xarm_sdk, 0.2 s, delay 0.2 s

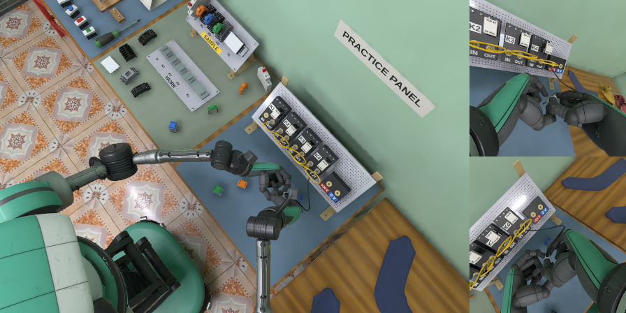R 614 -149 161, 39 63 -68, 42 -77 -48, 1, tips 17 34 106, 19 56 108, 7 44 65, -10 42 58, -22 41 52. L 609 -154 150, -16 -89 -43, -95 2 31, 9, tips 18 -30 107, 18 -64 108, 6 -44 71, -10 -40 62, -21 -40 56. Base. Camera 382 -212 1125, 19 23 -95, 77 -64 0
right.set_servo_cartesian([614.1, -149.3, 160.7, -144.9, -34.2, 7.0])
right.set_gripper_position(5)
right.move_thumb(17.3, 34.4, 106.3)
right.move_index(18.6, 55.6, 107.8)
right.move_middle(6.7, 44.4, 64.6)
right.move_ring(-10.3, 41.6, 57.9)
right.move_little(-21.7, 40.9, 52.5)
left.set_servo_cartesian([608.7, -153.9, 150.0, 144.4, -58.3, -59.8])
left.set_gripper_position(83)
left.move_thumb(17.8, -29.6, 106.8)
left.move_index(17.7, -63.9, 108.1)
left.move_middle(6.4, -44.0, 71.3)
left.move_ring(-9.7, -40.1, 62.3)
left.move_little(-21.4, -39.9, 55.9)
base.move(0.0, 0.0, 0.0)

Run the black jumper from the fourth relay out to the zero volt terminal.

right.set_servo_cartesian([625.4, -168.0, 163.1, -151.5, -41.8, 10.3])
right.set_gripper_position(4)
right.move_thumb(18.3, 37.8, 104.0)
right.move_index(19.5, 51.3, 105.5)
right.move_middle(6.7, 44.5, 64.6)
right.move_ring(-10.4, 41.8, 57.6)
right.move_little(-21.4, 40.8, 52.4)
left.set_servo_cartesian([610.0, -126.7, 161.4, 145.5, -58.6, -62.3])
left.set_gripper_position(105)
left.move_thumb(17.7, -28.1, 106.3)
left.move_index(17.7, -65.9, 108.1)
left.move_middle(6.5, -44.0, 73.3)
left.move_ring(-9.7, -40.3, 66.1)
left.move_little(-21.4, -39.5, 59.8)
base.move(0.2, 0.0, 0.0)
